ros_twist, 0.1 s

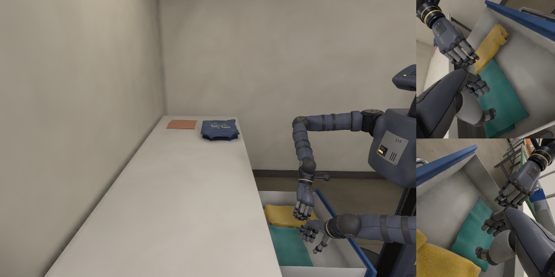R 483 60 779, 27 -1 -96, 3 100 0, 36, tips 15 22 124, 21 72 126, 4 73 126, -12 73 122, -28 74 109. L 497 233 779, 28 -1 -96, 4 100 0, 36, tips 15 -22 125, 21 -72 126, 4 -72 125, -13 -73 122, -28 -75 110. Base. Camera 899 899 1487, 0 -93 -38, -100 0 0

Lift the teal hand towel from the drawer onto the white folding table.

right_twist: {linear: {x: 0.005, y: 0.014, z: -0.096}, angular: {x: 0.00, y: 0.00, z: 0.00}}
right_gripper: {position: 0.036}
right_thumb: {thumb_x: 0.000, thumb_y: 0.000, thumb_z: 0.000}
right_index: {index_x: 0.000, index_y: 0.000, index_z: 0.000}
right_middle: {middle_x: 0.000, middle_y: 0.000, middle_z: 0.000}
right_ring: {ring_x: 0.000, ring_y: 0.000, ring_z: 0.000}
right_little: {little_x: 0.000, little_y: 0.000, little_z: 0.000}
left_twist: {linear: {x: -0.015, y: 0.012, z: -0.096}, angular: {x: 0.00, y: 0.00, z: 0.00}}
left_gripper: {position: 0.036}
left_thumb: {thumb_x: 0.000, thumb_y: 0.000, thumb_z: 0.000}
left_index: {index_x: 0.000, index_y: 0.000, index_z: 0.000}
left_middle: {middle_x: 0.000, middle_y: 0.000, middle_z: 0.000}
left_ring: {ring_x: 0.000, ring_y: 0.000, ring_z: 0.000}
left_little: {little_x: 0.000, little_y: 0.000, little_z: 0.000}
cmd_vel: {linear: {x: 0.000, y: 0.000}, angular: {z: 0.00}}
